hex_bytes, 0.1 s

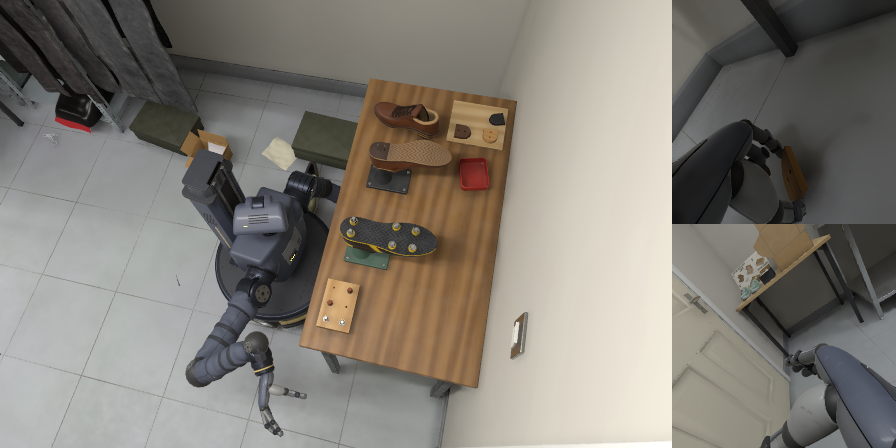R -234 1583 94, 80 29 -52, -55 6 -83, 96, tips 15 -12 123, 21 106 124, 4 106 125, -13 107 122, -28 104 102. L 161 2338 1003, -3 100 3, -79 0 -61, 36, tips 15 -11 124, 15 -80 125, 6 -45 64, -10 -42 58, -22 -41 52. Base. Camera 2378, -6 92 39, 100 7 0

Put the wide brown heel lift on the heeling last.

8008008008008008000008008008008008008008008008008008008008008008007FC7FB7F07FF957802C88800800800800800800800800800800800800800800800800800800
